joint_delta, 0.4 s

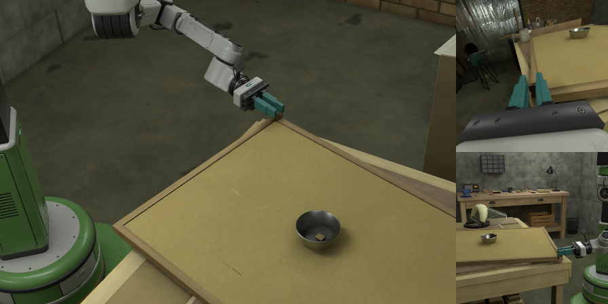R joints -75 67 116 131 -3 -6 128, 711 -166 59, 53 -84 -10, -84 -54 0, 18. Torso joints 417. Camera 352 -1715 1258, 10 76 -64, 98 -20 -8

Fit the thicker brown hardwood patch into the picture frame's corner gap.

R522526493509481468491494
